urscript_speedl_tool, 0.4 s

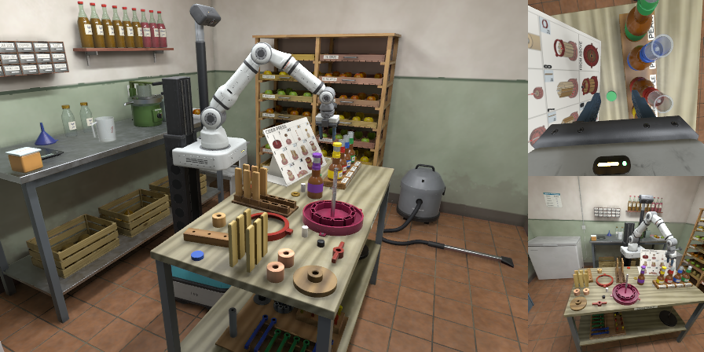R 330 440 1724, 10 98 18, 88 0 -47, 56. Base. Camera 647, 0 35 93, 100 0 0

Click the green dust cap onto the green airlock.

speedl(in_tool([-0.137, -0.047, 0.179, 0.11, -0.10, -0.58]), a=5)
rq_move(124)
set_base([0.000, 0.000, 0.000])
